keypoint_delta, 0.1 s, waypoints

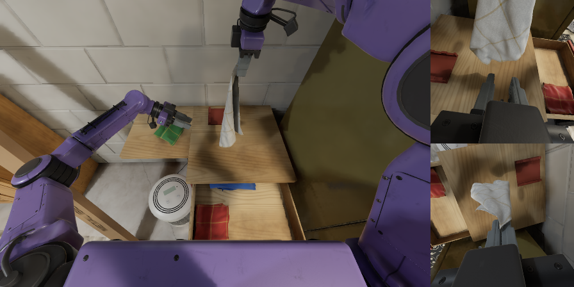R 82 232 447, -4 98 20, 0 -20 98, 6. L -121 470 449, 85 52 -3, -4 2 -100, 27. Base. Head 0 54. Camera 1530, 0 81 58, 100 0 0

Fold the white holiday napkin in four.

R498496501507499505507501496 L502514497507492502503492511 B500500500 E500499
